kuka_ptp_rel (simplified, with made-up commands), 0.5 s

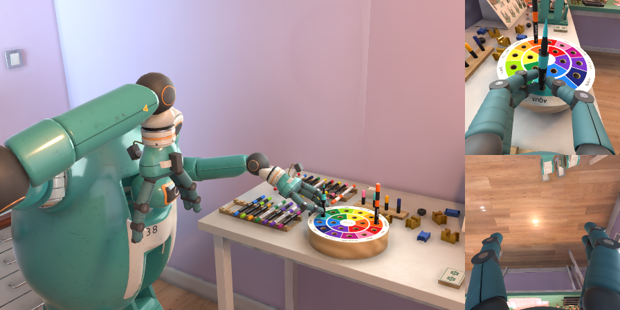R joints 108 78 -60 128 122 -99 0, 303 -189 334, 0 0 -100, 18 98 -1, 126, tips 0 -75 146, 12 74 147, -12 74 147. L joints -20 37 25 122 58 -39 77, 390 467 82, 89 -7 -45, -9 -100 -1, 7, tips 0 12 146, 12 -13 146, -12 -11 146. Torso joints 477. Base. Camera 829 -924 764, -44 84 -33, 89 45 -5

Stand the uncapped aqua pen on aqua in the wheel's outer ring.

L: PTP_REL {A1 0.06, A2 1.35, A3 2.54, A4 2.62, A5 0.07, A6 -3.02, A7 3.05}
L: GRIP(15.4)
L: SET_thumb({thumb_x 0.0, thumb_y 8.4, thumb_z 1.3})
L: SET_index({index_x 0.0, index_y -7.1, index_z 1.4})
L: SET_middle({middle_x 0.0, middle_y -5.4, middle_z 0.2})
